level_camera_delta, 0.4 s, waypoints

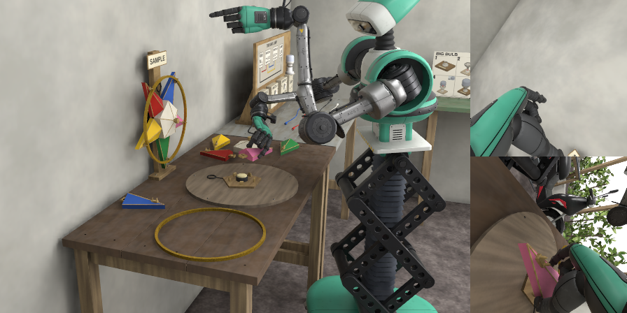R 72 626 1857, -48 80 -36, 61 1 -79, 37, tips 15 12 124, 15 81 125, 6 45 63, -10 43 56, -22 42 51. L -27 110 1607, -77 13 63, 64 10 76, 72, tips 15 12 123, 15 -106 124, 6 -44 74, -10 -40 66, -21 -39 60. Base. Camera 720, 0 33 95, 100 0 0

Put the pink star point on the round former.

R516520484500469499485t501512499i501489499m500500500r500500500l500500500 L501500500500500500499t500500500i500500500m500500500r500500500l500500500 B500500500
